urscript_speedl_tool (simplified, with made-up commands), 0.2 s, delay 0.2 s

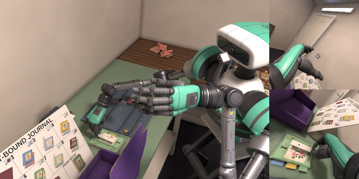R -127 914 957, 0 100 0, -52 0 -85, 0, tips 15 41 124, 16 58 126, 7 45 63, -10 42 56, -22 42 51. L 51 369 564, -89 11 44, 45 22 86, 96, tips 15 12 123, 21 -106 124, 4 -106 125, -13 -107 122, -28 -104 102. Base. Camera 979, 3 56 83, 100 -6 0

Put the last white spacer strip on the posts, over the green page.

right: speedl(in_tool([0.065, 0.043, 0.006, -0.03, 0.10, 0.00]), a=5)
right: rq_move(255)
right: set_thumb([0.000, 0.000, 0.000])
right: set_index([0.000, 0.000, 0.000])
right: set_middle([0.000, 0.000, 0.000])
right: set_ring([0.000, 0.000, 0.000])
right: set_little([0.000, 0.000, 0.000])
left: speedl(in_tool([0.000, 0.000, 0.000, 0.00, 0.00, 0.00]), a=5)
left: rq_move(0)
left: set_thumb([0.000, 0.000, 0.000])
left: set_index([0.000, 0.000, 0.000])
left: set_middle([0.000, 0.000, 0.000])
left: set_ring([0.000, 0.000, 0.000])
left: set_little([0.000, 0.000, 0.000])
set_base([0.000, 0.000, 0.00])
